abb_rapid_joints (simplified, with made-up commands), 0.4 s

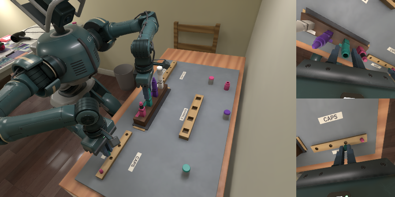R joints 112 64 -110 108 -81 87 42, 430 -314 75, -1 0 -100, 0 -100 0, 10. L joints 103 7 -92 80 103 -92 -93, 459 -32 124, -1 0 -100, 25 -97 -1, 37. Torso joints 291. Base. Camera 752 -512 604, -39 63 -67, 89 43 -11
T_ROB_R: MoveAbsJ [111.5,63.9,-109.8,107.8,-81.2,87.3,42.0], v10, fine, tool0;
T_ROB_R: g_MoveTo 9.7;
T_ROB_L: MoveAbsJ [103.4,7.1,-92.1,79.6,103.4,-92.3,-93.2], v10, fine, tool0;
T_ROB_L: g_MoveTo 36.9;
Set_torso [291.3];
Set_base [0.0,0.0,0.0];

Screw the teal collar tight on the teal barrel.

T_ROB_R: MoveAbsJ [111.5,63.2,-109.6,107.8,-80.9,87.4,43.0], v20, fine, tool0;
T_ROB_R: g_MoveTo 0.0;
T_ROB_L: MoveAbsJ [105.8,6.8,-94.6,79.4,106.0,-90.7,-53.7], v30, fine, tool0;
Set_base [-0.1,0.1,0.0];
